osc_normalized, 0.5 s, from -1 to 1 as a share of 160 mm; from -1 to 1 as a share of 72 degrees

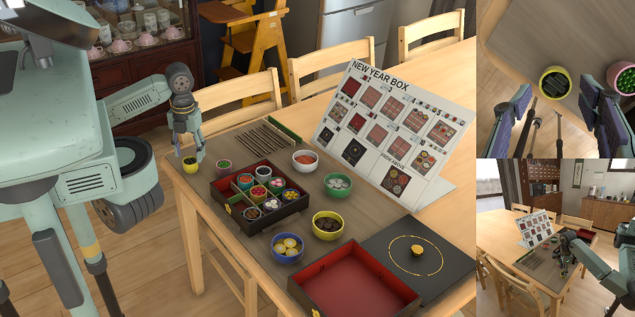R 423 345 786, 0 0 -100, 81 -58 0, 61. Base. Camera 241 -670 1523, 25 76 -60, 94 -34 -3

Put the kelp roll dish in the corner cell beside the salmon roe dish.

[-0.001, 0.001, -0.121, 0.000, 0.000, 0.000, 0.33, 0.000, 0.000, 0.000]
